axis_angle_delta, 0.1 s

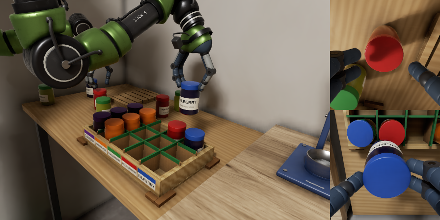R 466 -326 218, 1 0 -100, -10 100 0, 46, tips 0 -31 144, 12 32 146, -12 32 147. L 445 135 120, 0 -1 -100, 98 17 0, 56, tips 0 37 146, 12 -36 146, -12 -36 146. Base. Camera -22 -689 380, 67 63 -38, 70 -71 5

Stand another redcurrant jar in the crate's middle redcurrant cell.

right position: -6.5 -3.6 -0.1; rotation: -0.05 0.14 -0.99 3.5; gripper: 3.2; thumb: 0.0 2.7 -0.9; index: 0.0 -2.4 -0.7; middle: 0.0 -2.4 -0.7
left position: 0.0 0.1 0.0; rotation: 0.99 -0.04 0.14 0.5; gripper: 5.6; thumb: 0.0 0.0 0.0; index: 0.0 0.0 0.0; middle: 0.0 0.0 0.0
base: 0.0 0.0 0.0
